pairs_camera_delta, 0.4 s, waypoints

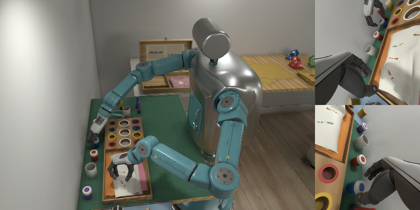R -318 169 1221, -32 68 66, -45 51 -74, 50, tips 15 15 125, 21 79 125, 4 79 126. L -148 296 979, -11 90 42, 93 23 -27, 34, tips 15 -22 124, 21 -71 125, 4 -72 126. Base. Camera 1696, 4 -81 -59

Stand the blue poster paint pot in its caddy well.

R: position x=-3 y=+17 z=+17 thumb thumb_x=+0 thumb_y=+0 thumb_z=+0 index index_x=+0 index_y=+0 index_z=+0 middle middle_x=+0 middle_y=+0 middle_z=+0 | L: position x=+0 y=+0 z=+0 grip=+1 thumb thumb_x=+0 thumb_y=+0 thumb_z=+0 index index_x=+0 index_y=+0 index_z=+0 middle middle_x=+0 middle_y=+0 middle_z=+0 | base forward=+0 left=+0 turn_left=+0.0
